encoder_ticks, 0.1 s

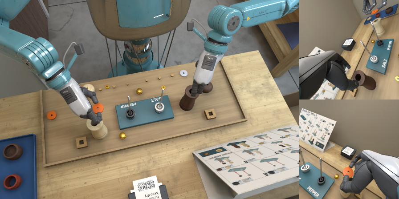R joints 33 60 -28 124 60 -63 48, 463 -222 188, -2 41 -91, 100 9 2, 17, tips 18 24 107, 18 68 108, 6 44 64. L joints 76 44 -78 125 49 -73 53, 445 96 175, 0 0 -100, -87 49 0, 29, tips 15 -16 124, 15 -77 125, 6 -43 74. Torso joints 341. Base. Camera 735 -155 819, -39 13 -91, 24 97 4
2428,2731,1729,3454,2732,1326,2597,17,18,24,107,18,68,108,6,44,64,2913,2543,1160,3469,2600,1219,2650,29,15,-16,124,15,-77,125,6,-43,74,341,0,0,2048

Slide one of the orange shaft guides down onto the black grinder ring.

2511,2633,1678,3490,2662,1218,2682,2,17,27,105,18,63,106,6,45,63,2912,2543,1160,3469,2600,1219,2650,29,15,-16,124,15,-77,125,6,-43,74,341,0,0,2048
